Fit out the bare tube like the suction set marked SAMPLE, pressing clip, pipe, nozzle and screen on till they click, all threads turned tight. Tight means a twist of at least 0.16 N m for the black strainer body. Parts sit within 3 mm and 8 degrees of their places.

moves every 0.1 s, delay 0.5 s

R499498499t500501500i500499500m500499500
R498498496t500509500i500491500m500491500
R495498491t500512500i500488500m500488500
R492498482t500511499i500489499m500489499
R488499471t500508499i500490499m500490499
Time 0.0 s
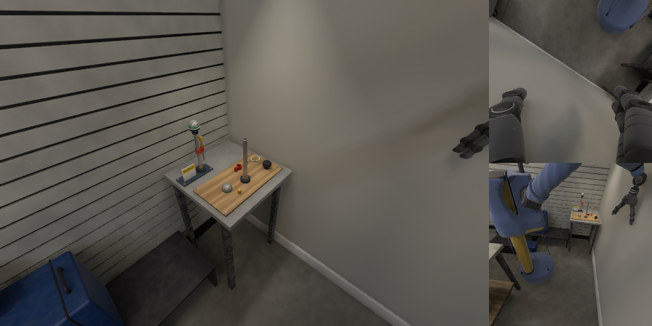C537 R674573360500600500402500521152t500408677i515590678m485590678e662468251 E512536

R484498460t500506500i500489500m500489500
R481498453t500506500i500488500m500488500
R480498451500500500500t500506500i500488500m500488500e506501456
R481499455t500507500i500488500m500488500e491485460
R483498462t500508500i500488500m500488500e486482467
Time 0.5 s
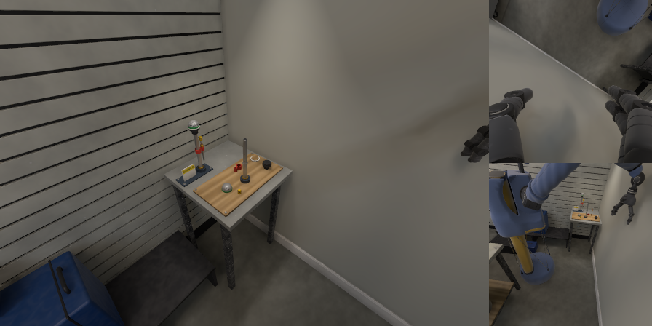C537 R673573354500600500402500521133t500421677i515577678m485577678e663468246 E512536

R486497469t500509500i500488500m500488500e494492474
R491498478t500509500i500488500m500488500
R495499485t500509500i500488500m500488500
R497500492t500509500i500488500m500488500
R497498497t500510500i500488500m500488500
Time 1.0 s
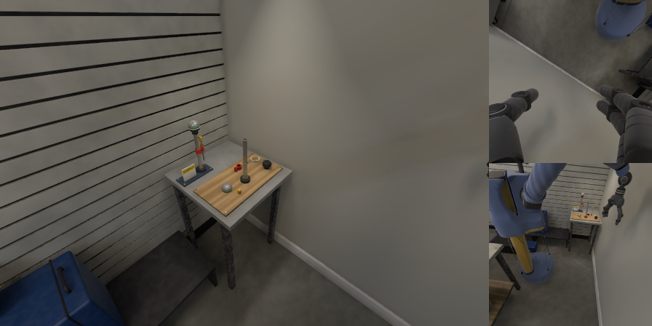C537 R664574332500600501402500521105t500431677i515559678m485559678e665467224 E512536

Rt500510500i500489500m500489500
Rt500512500i500495500m500495500
Rt500512500i500496500m500496500
Rt500512500
Rt500503499i500496499m500496499
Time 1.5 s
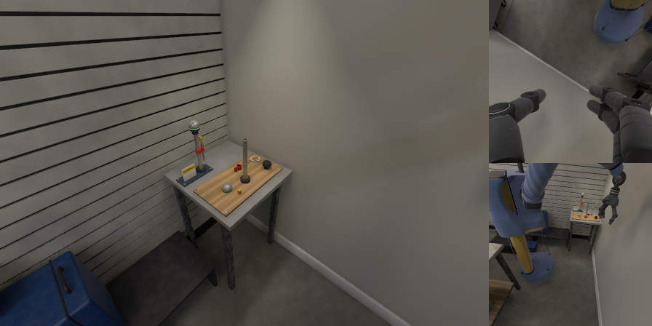C537 R661574323500600500402500521073t500445677i515541678m485541678e663465215 E512536

R498497498t500503500i500499500m500499500
Rt500506499i500496499m500496499
Rt500517496i500489497m500489497
Rt500501500i500499500m500499500
Rt500498501i500504501m500504501
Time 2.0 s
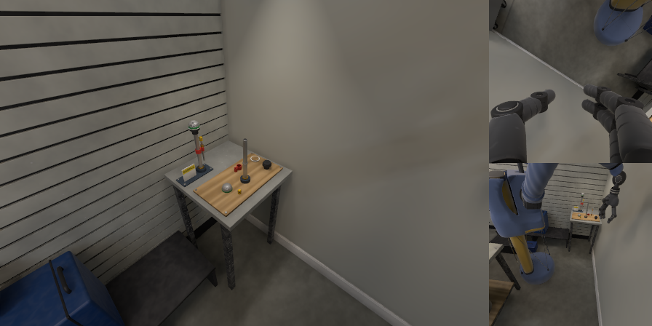C537 R661574323500600500402500521046t500463677i515532678m485532678e663465215 E512536

Rt500494502i500507502m500507502
B500500505
B500500513
B500500522
B500500531
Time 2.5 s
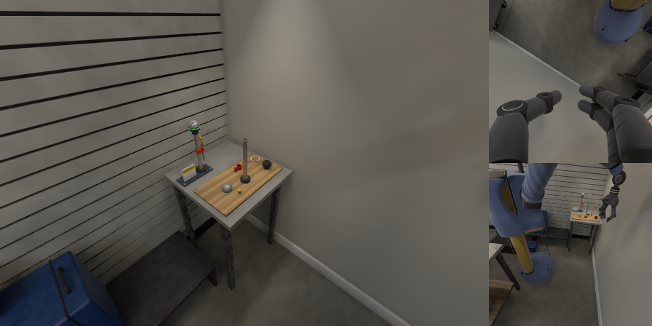C537 R660573323500600500402500521032t500471675i515526677m485526677e663465214 E512536

B500500540
B500500548
B500500556
B500500564
B500500570
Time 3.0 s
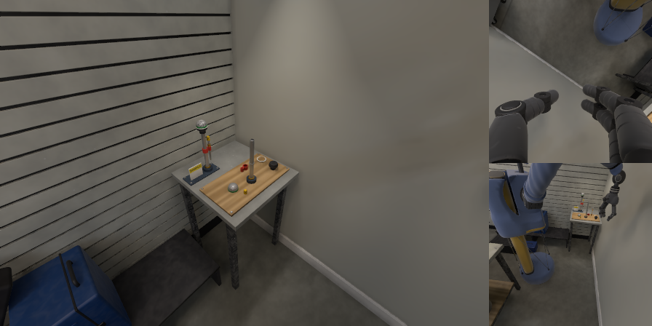C537 R660573323500600500402500521041t500467676i515531678m485531678e663465215 E512536

B500500575
B500500578
B500500582
B500500584
B500500585
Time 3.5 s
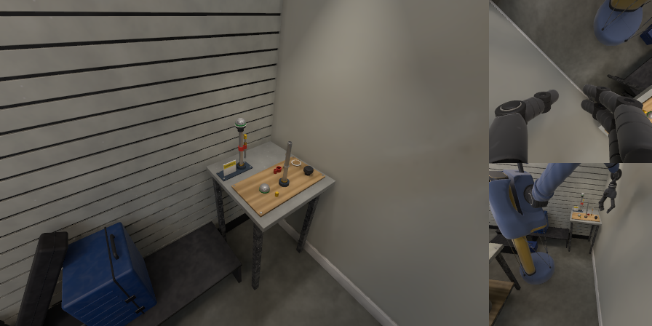C537 R660573323500600500402500521041t500467676i515531678m485531678e663465210 E512536

B500500584
B500500584
B500500580
B500500577
B500500573
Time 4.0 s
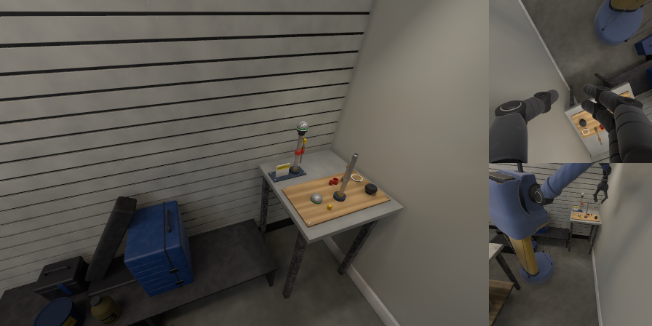C537 R660573323500600500402500521041t500467676i515531678m485531678e663465215 E512536

B500500567
B500500561
B500500554
B500500546
B500500537
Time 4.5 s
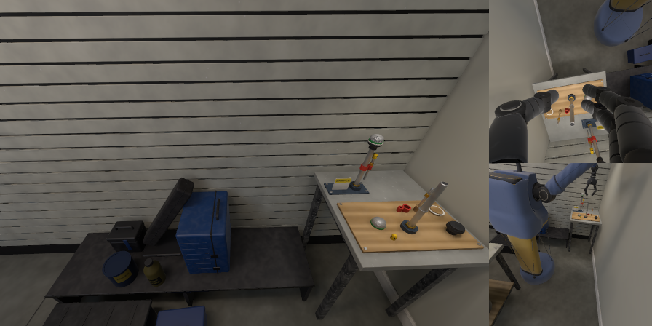C537 R660573323500600500402500521041t500467676i515531678m485531678e663465210 E512536

B500500528
B500500519
B500500510
hold
hold
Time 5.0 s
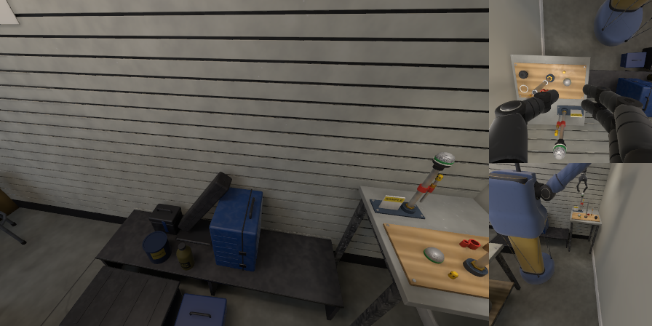C537 R660573323500600500402500521041t500467676i515531678m485531678e663465212 E512536

hold
E490500
E466500
E434500
E400500
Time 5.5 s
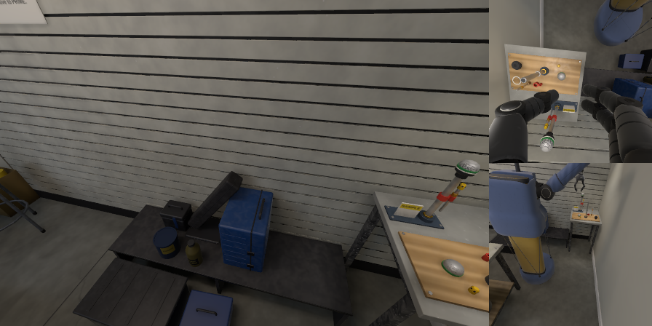C537 R661573323500600500402500521041t500467676i515531678m485531678e663465214 E512536

E373500
E356500
E352500
E360500
E380500
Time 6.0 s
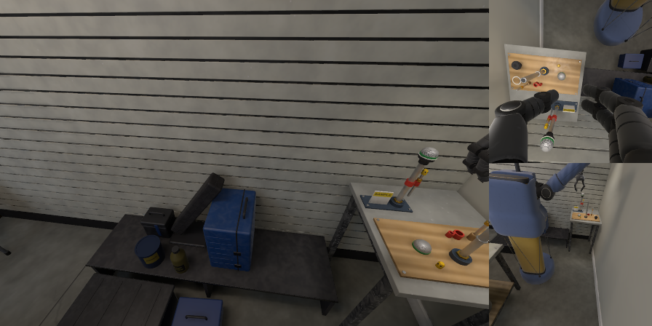C537 R643573347500600500400500505041t500467676i515531678m485531678e663465240 E503536

E411500
E448500
hold
hold
hold
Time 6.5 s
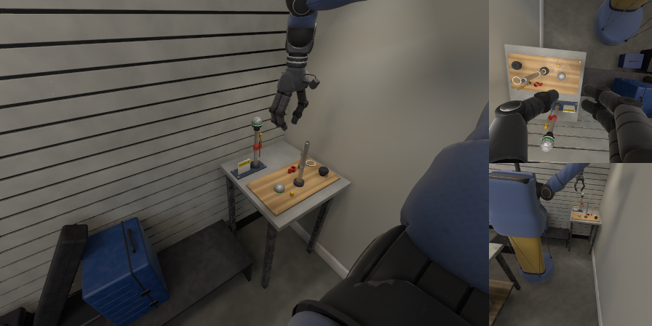C537 R515573414500600500427500432041t500467676i515531678m485531678e605465354 E457536

hold
hold
hold
R501500503500498500500
R502503510500496500500
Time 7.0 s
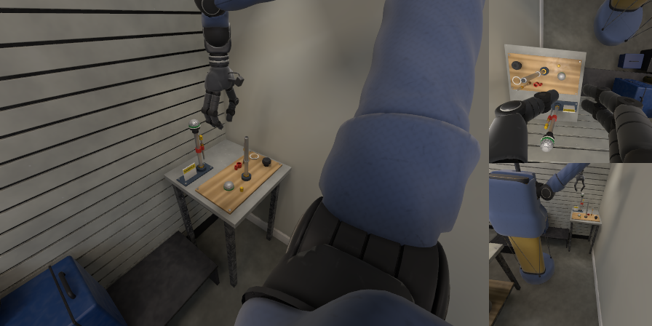C537 R481573413500600500440500420041t500467676i515531678m485531678e581465371 E447536

R504507521500491500500
R506512531500485499500
R508517541500479499500
R509521546500474499500
R510524548501470500500
R510526547501467500500
R510529545501465500500
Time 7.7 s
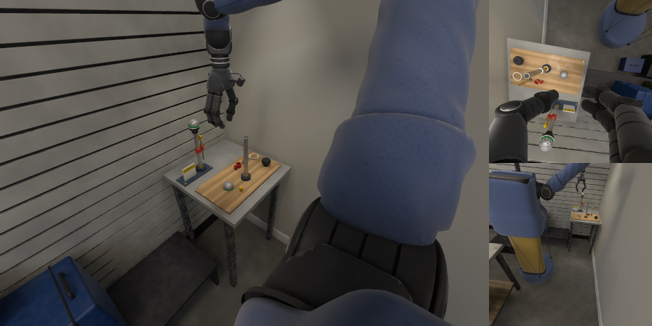C537 R482576420500600499448499415041t500467676i515531678m485531678e580465372 E447536

R509532544500464500500
R508536541500464500500
R507538539501464500500
R507541535501465500500
R507544530500466500500
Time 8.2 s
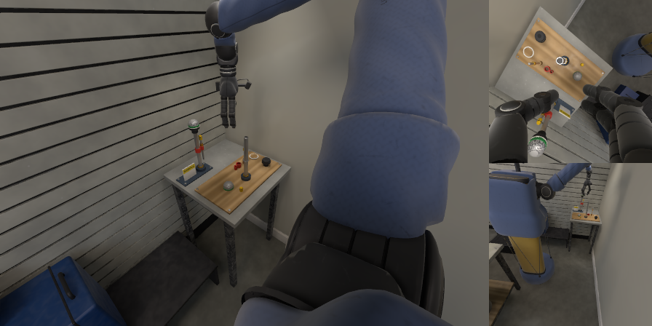C537 R487589445502600498498498400041t500467676i515531678m485531678e570467378 E447536

R505549524500468501500
R504552519500471501500
R503553511501477501500
R502553505501483501500
R501551500501490501500
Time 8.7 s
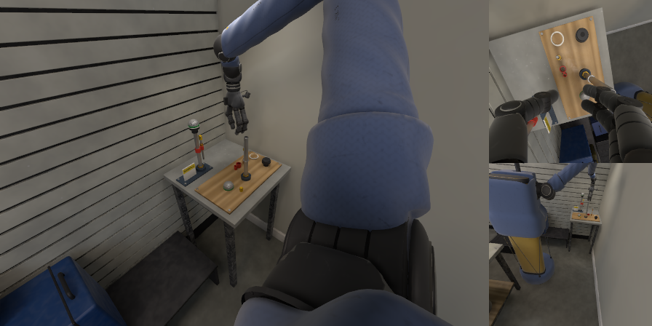C537 R491609466504600497558495419041t500467676i515531678m485531678e554473387 E447536

R501546498
R500538498
R500529498
R500518498
R500510498
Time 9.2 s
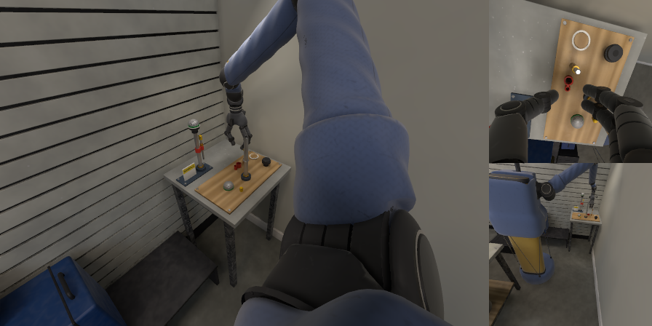C537 R492637474505600497587494451041t500467676i515531678m485531678e542485396 E447536

hold
R500500498
hold
hold
hold
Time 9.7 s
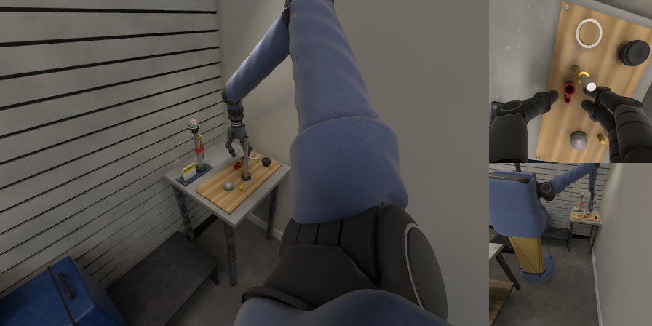C537 R492655474504600498588495452041t500467676i515531678m485531678e540496402 E447536

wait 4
R499497499
hold
hold
R500498498
hold
R500499498
R500502498500499500500
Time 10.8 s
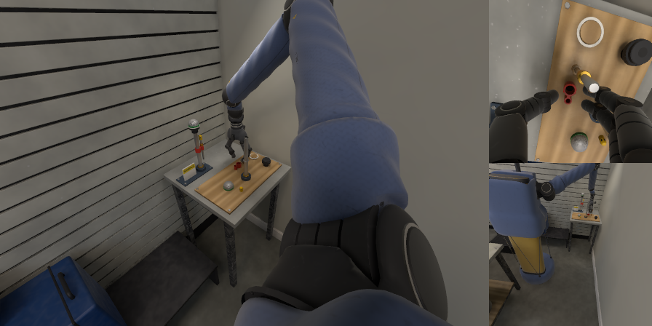C537 R492655474504600498588496452041t500467676i515531678m485531678e540496403 E447536

R500506498
R499513498500498500500
R498518497500497500500
R499518497
R500513498501499500500t500504500i500496500m500496500
R501508498t500502500i500498500m500498500
R500504498t500506499i500495499m500495499
